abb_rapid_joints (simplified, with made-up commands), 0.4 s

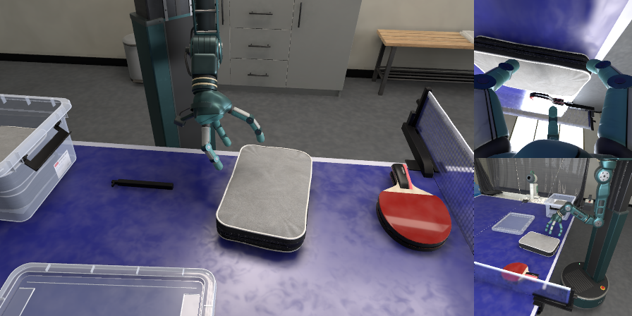R joints 35 -13 132 -2 -76 -130, 373 -131 97, 46 24 -86, -29 95 11, 121, tips 0 -69 153, 59 34 153, -60 34 153. Torso joints 673. Camera 894 -543 601, -60 49 -63, 63 78 0
MoveAbsJ [35.5,-12.7,131.7,-2.2,-75.9,-129.9], v10, fine, tool0;
g_MoveTo 120.8;
Set_thumb [0.0,-68.8,152.6];
Set_index [59.4,34.3,152.9];
Set_middle [-59.5,34.4,152.8];
Set_torso [672.7];

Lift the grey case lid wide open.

MoveAbsJ [35.7,-12.9,129.4,-2.2,-73.5,-129.8], v30, fine, tool0;
g_MoveTo 121.0;
Set_thumb [0.0,-69.0,152.6];
Set_index [60.0,34.2,153.1];
Set_middle [-59.9,34.1,153.1];
